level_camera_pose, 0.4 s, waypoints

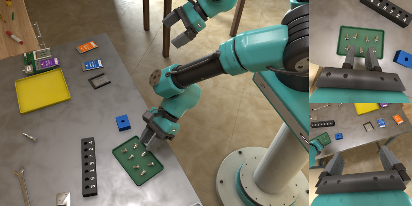R 58 566 777, -78 60 -17, -26 -7 96, 94. L -20 741 461, -54 69 -49, -58 11 81, 29. Camera 798, 0 77 64, 100 0 0
R514641444422560483474493596094 L495685365446569451442511581029

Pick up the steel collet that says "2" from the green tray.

L482689350455588486470500595029
